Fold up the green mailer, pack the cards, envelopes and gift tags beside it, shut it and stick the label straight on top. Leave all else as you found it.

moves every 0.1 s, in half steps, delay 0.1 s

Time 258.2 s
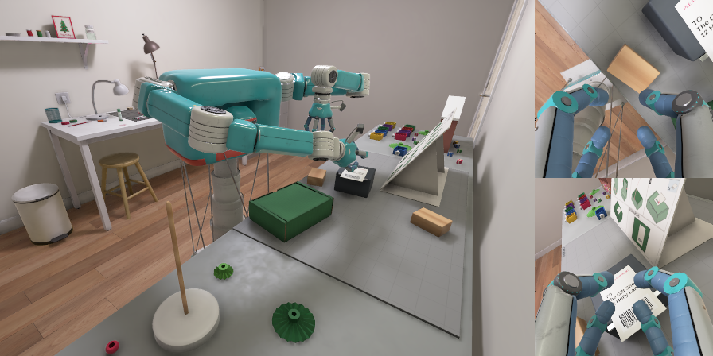C525 R569577449565541564503582443031t500478623i522500623m500522623r478500623e466541398 L546569487500600500588500452043t500528623i529500623m500472623r472500623e594528540

R483534496461472496500e508506509
R484530491466476497500e506506508
R487524491470480498500e505504507
R488522492477484499500e506504505
R491516492483488501500e506502505
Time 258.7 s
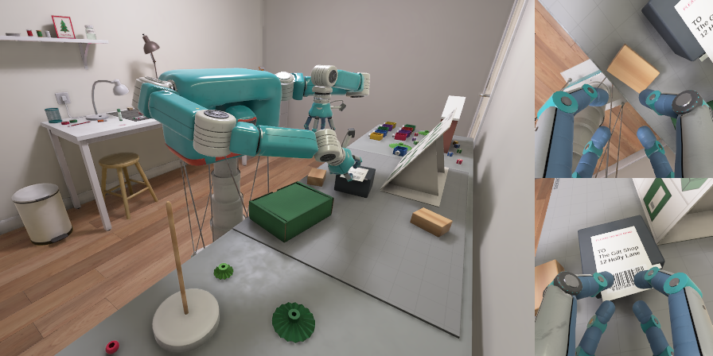C525 R565587447552560561522560423031t500478623i522500623m500522623r478500623e467542400 L546569487500600500588500452043t500528623i529500623m500472623r472500623e594528540

R494508495489492501500e505500504
R497502497e502500501
Re500502500
hold
R499496502
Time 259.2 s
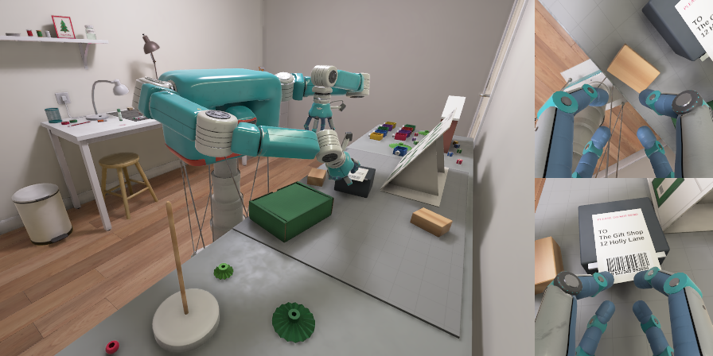C525 R564589445549564559525555420031t500478623i522500623m500522623r478500623e468542400 L546569487500600500588500452043t500528623i529500623m500472623r472500623e594528540

hold
R502502504498500499500
R508514509
R512522516500498500500
R514524520
R517518523
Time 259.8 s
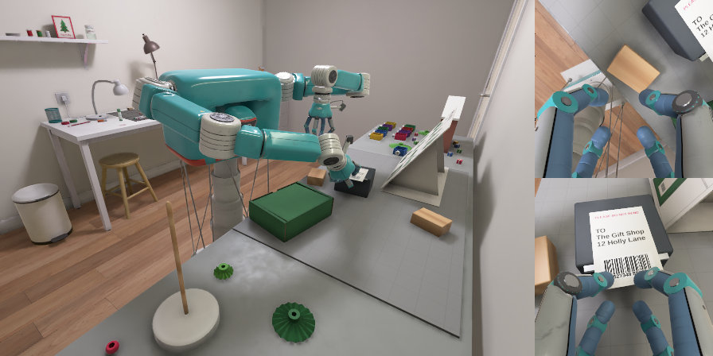C525 R566593448548564560526554420031t500478623i522500623m500522623r478500623e470545404 L546569487500600500588500452043t500528623i529500623m500472623r472500623e594528540

R520510525
R519502524
R511498515
hold
hold
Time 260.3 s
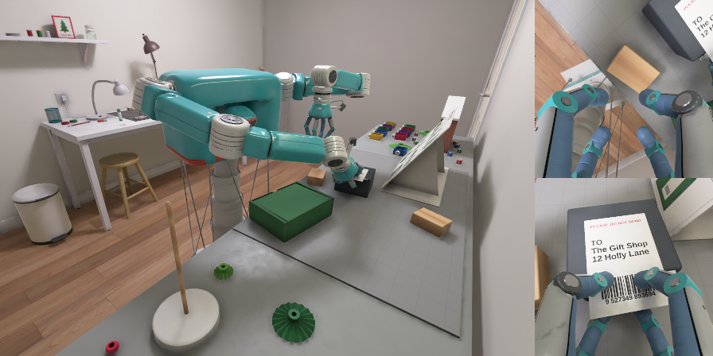C525 R570595452548564560526554420031t500478623i522500623m500522623r478500623e474547410 L546569487500600500588500452043t500528623i529500623m500472623r472500623e594528540

Rt500505500i496500500m500495500r505500500
hold
Rt500505500i495500500m500495500
Rt500505500i495500500m500495500r505500500
Rt500505500i501500500m500495500r505500500
Rt500503500i501500500m500495500r505500500
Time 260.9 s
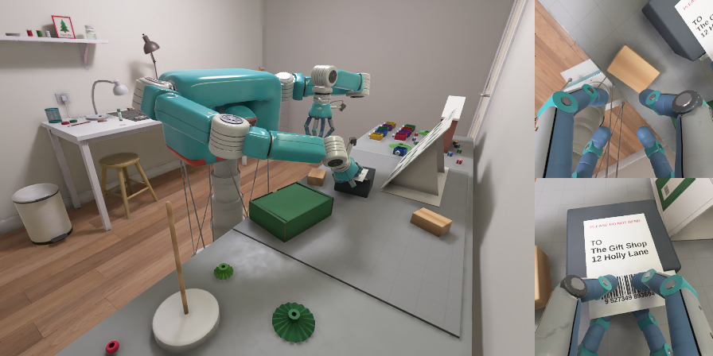C525 R570595452549564559526554420019t500484623i519500624m500516623r484500623e474546409 L546569487500600500588500452043t500528623i529500623m500472623r472500623e594528540

Rt500499500m500494500r505500500
Rm500494500r505500500
Rm500494500r505500500
Rm500494500r505500500
Rm500494500r506500500
